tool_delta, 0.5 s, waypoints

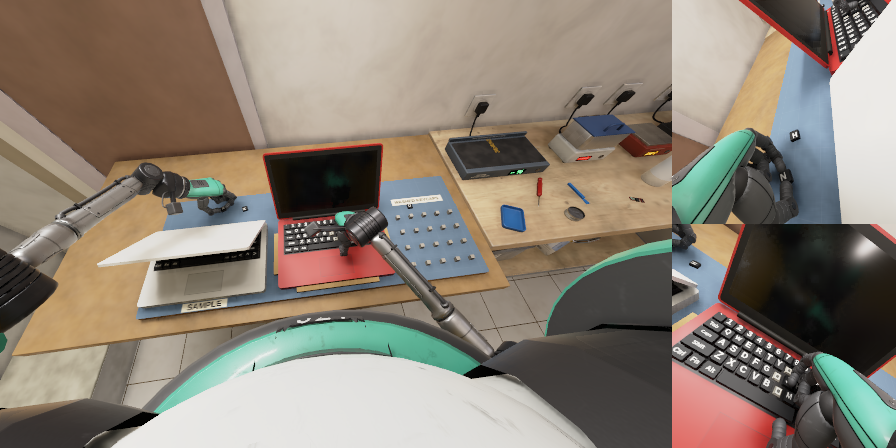R 11 576 304, -11 99 -13, -12 12 99, 27, tips 16 18 106, 16 76 107, 6 43 74, -10 40 66, -22 40 59. L -356 594 428, 0 100 0, -78 0 -63, 4, tips 18 -32 107, 19 -60 109, 6 -44 66, -10 -40 59, -21 -40 53. Base. Head -7 58. Camera 1465, 0 85 53, 100 0 0

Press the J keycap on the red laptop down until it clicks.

R498503523500500499501t500500500i500501501m500500500r500500500l500500500 L569477448500500480496t500497498i500505497m500499499r500499499l500499499 B500500500 E500500
